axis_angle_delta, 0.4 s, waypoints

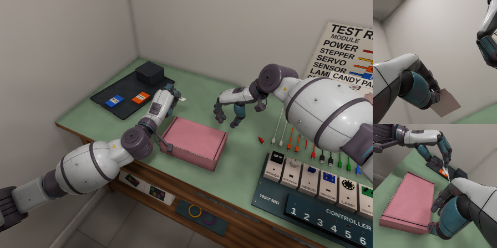R 780 -99 967, 0 0 -100, 24 97 0, 26, tips 21 35 153, 30 81 154, 6 81 154. L 784 115 1006, 90 1 -44, -44 0 -90, 0, tips 21 -49 152, 29 -65 154, 6 -66 154. Base. Camera 181 -178 1558, 64 26 -72, 39 -92 1

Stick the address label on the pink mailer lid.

right position: 0.1 -0.1 -0.1; gripper: 2.7; thumb: 0.0 0.0 0.0; index: 0.0 -0.1 -0.1; middle: 0.0 0.0 0.0
left position: -5.0 -8.1 -0.1; rotation: -0.09 -0.99 -0.10 0.5; thumb: 0.1 -1.0 -0.3; index: 0.0 0.8 -0.3; middle: 0.0 0.3 -0.2
base: 0.1 0.0 0.0
